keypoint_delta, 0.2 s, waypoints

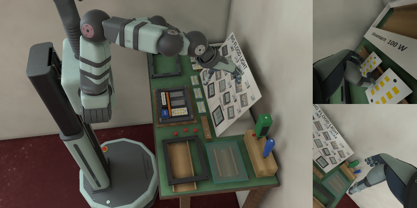R 158 646 620, 0 100 0, 98 0 19, 81, tips 13 -10 103, 18 89 104, 3 90 105, -11 90 102. L 147 1082 1215, 1 100 3, 5 3 -100, 23, tips 13 -15 90, 14 -64 91, 5 -37 57, -8 -34 51. Base. Camera 1869, -6 77 64, 100 8 0

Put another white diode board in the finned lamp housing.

R500500500 L500499500499499515501500485t500497499i501505499m500499498r500499499 B500500500
